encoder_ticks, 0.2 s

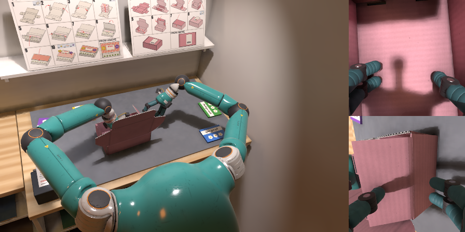R joints 87 70 -48 92 -58 70 -57, 546 -127 111, -4 72 -70, 5 -69 -72, 60, tips 0 -39 145, 12 38 146, -12 38 147. L joints 113 51 -82 94 -80 63 -119, 538 11 31, 2 -34 -94, -100 6 -5, 70, tips 0 44 145, 12 -43 147, -12 -43 146. Torso joints 373. Base. Camera -293 276 1024, 60 -40 -69, -44 -89 13
3039,2841,1497,3096,1387,2844,1394,60,0,-39,145,12,38,146,-12,38,147,3328,2633,1117,3116,1142,2766,693,70,0,44,145,12,-43,147,-12,-43,146,373,0,0,2048

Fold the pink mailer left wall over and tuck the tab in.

3085,2798,1446,3112,1314,2833,1468,49,0,-31,144,12,32,145,-12,32,146,3319,2628,1110,3114,1134,2758,693,75,0,47,146,12,-43,147,-12,-48,147,373,0,0,2048
